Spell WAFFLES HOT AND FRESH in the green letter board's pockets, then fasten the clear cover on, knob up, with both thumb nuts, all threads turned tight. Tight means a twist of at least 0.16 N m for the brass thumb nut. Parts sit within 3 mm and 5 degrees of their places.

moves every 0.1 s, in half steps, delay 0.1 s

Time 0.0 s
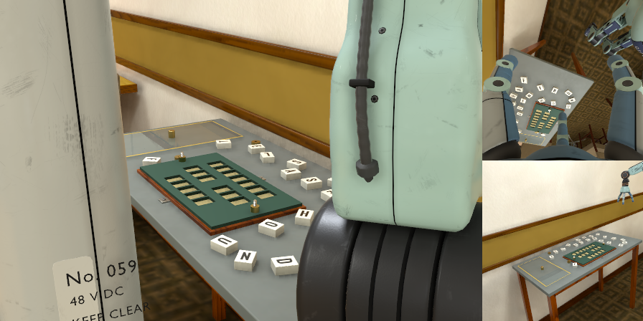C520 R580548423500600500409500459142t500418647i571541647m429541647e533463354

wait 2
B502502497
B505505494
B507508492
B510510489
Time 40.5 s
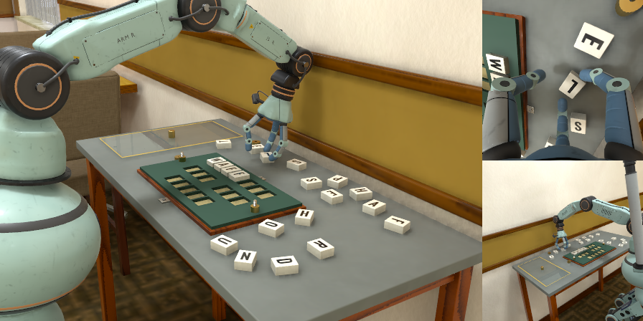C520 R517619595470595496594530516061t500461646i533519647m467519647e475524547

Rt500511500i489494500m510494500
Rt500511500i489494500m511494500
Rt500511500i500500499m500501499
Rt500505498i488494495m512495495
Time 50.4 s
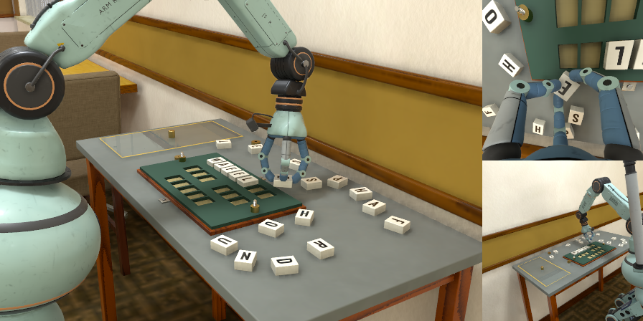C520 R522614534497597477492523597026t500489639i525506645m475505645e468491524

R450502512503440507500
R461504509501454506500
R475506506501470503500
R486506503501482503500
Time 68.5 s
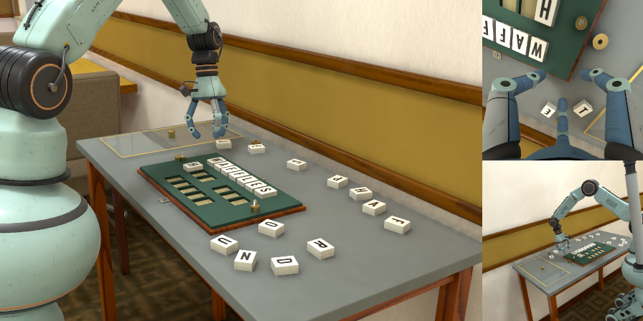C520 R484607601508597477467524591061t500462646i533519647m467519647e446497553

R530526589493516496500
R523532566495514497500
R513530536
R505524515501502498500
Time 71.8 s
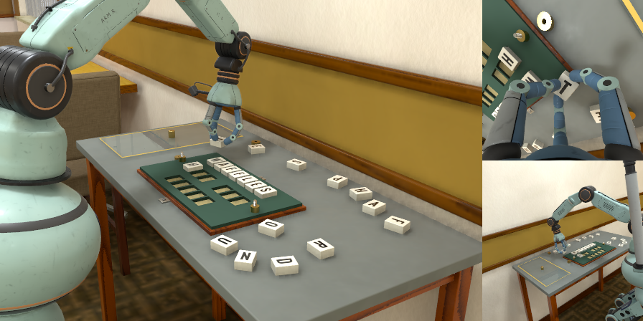C520 R486611595481597483579525556026t500489640i525506645m475506645e456499548

R489496415498594496500
R489498415498592496500
R489500415497594498500
R490502418497594498500
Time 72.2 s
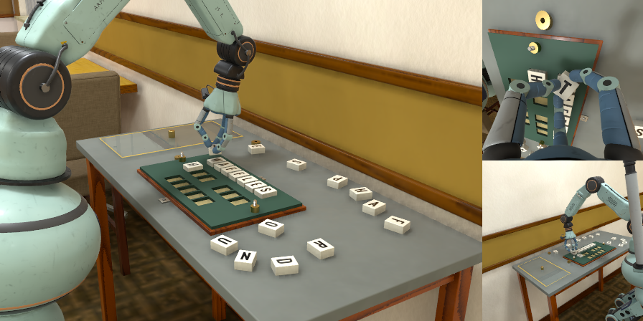C520 R484611577477597497597523491026t500489640i525506645m475506645e456487535

R491504419494592499500
R491506424494590499500
R491510435496578500500
R493514451496560500500
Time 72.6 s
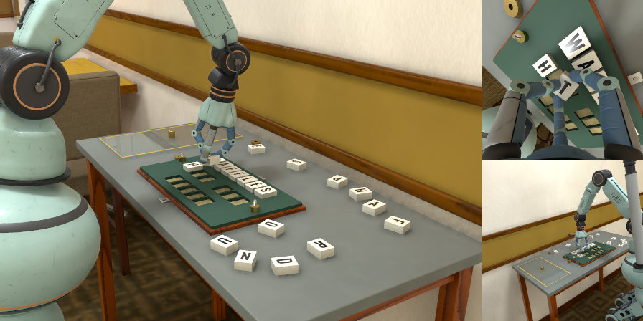C520 R482612560480597510569521431026t500489640i525506645m475506645e454480525

R497516470496540500500
R500514486497522501500
R501508494
hold
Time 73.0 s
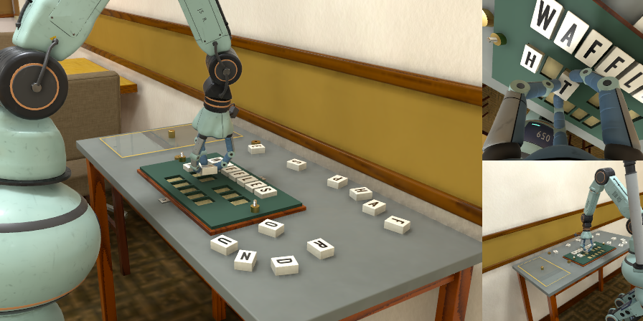C520 R481615554483598513548520415026t500489640i525506645m475506645e455480524

hold
R499500502500500500500
Rm540487473
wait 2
R498504499503500499500
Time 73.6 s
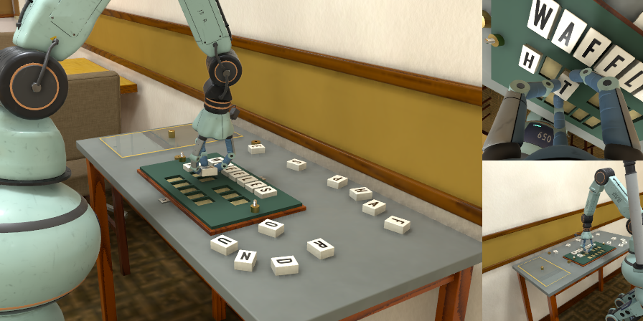C520 R482615554483598513548520415026t500489640i525506645m475506645e455480524

R497508501506500501500
R500508500
R502506501
R501506503
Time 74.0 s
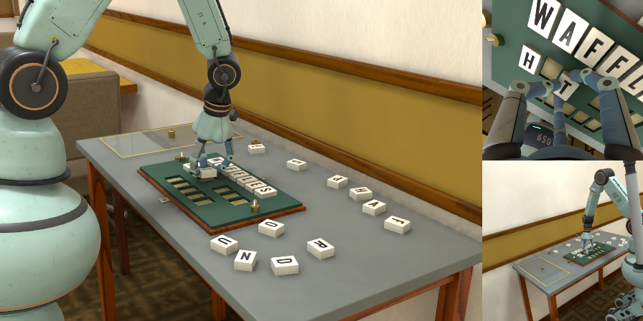C520 R481617554482597516548523415026t500489640i525506645m475506645e456481524

R501506506t500511493i469487482m531487482
R501506503507500500500t500504498i488496496m512496496
R498506499514500500500t500499500i501500500m500501500
R498508496518500497500t500497500i503501500m498502500
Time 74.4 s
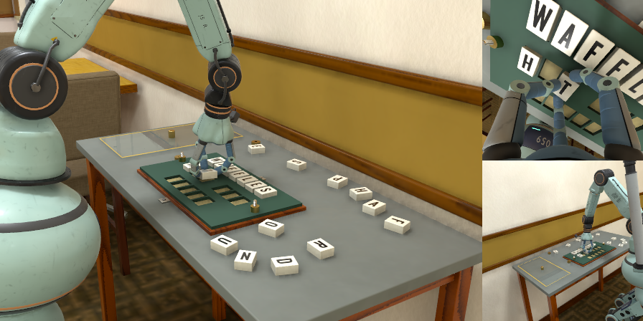C520 R481618555482597519548525416027t500489640i525506645m474506645e458481523

R499508494518500497500t500494501i504502500m497502500
R499502494513500498500t500486504i506507501m495507500
R499494497t500484505i507509502m494508501
R500484500t500487505i507510502m494510502
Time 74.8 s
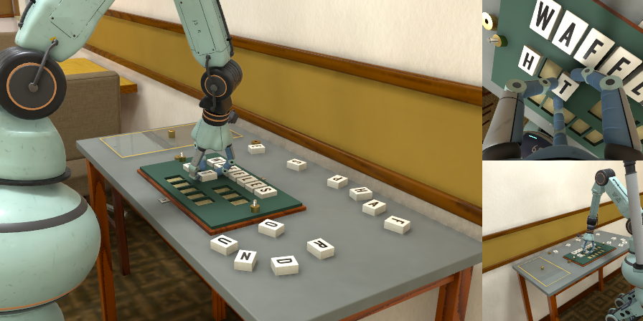C520 R481618554484594529549533419040t500478643i529509645m470510645e458481521

R500480500t500492503i504509502m499508502
R500486500i497504501m503503501
Rt500497500i496500500m504500500
Rt500498500i496498499
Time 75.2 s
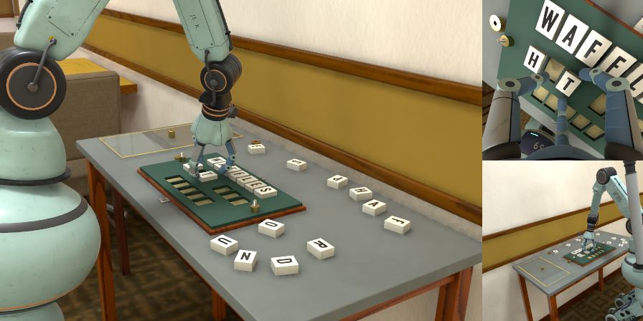C520 R481615554484594529549533419055t500467646i532519647m468518647e457479520

hold
R501498498500502500500t500495500i503501500m497502500
R505484492500506500500i503502500m497502500
R513470480500514500500
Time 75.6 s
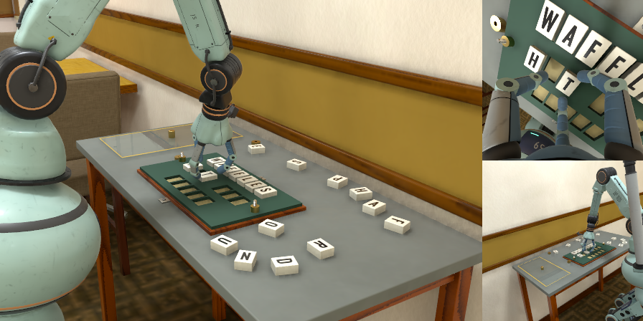C520 R481615554484594529548534419057t500463646i531518647m469518647e456478519

R527468456498528499500
R539476433498540499500
R550484416500548500500
R556488406497552501500
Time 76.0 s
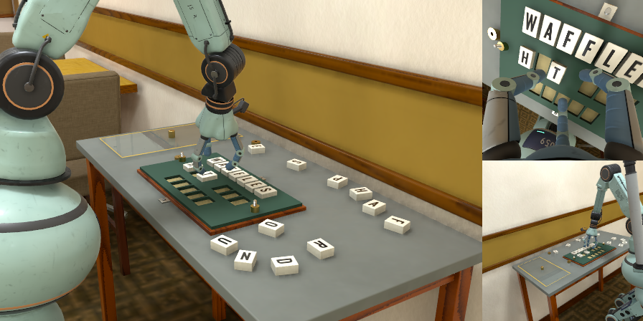C520 R489609543492594532527533410061t500461646i533519647m467519647e454474511

R558494402497552501500
R558498402498552499500
R561504399497552501500
R560506400497552501500
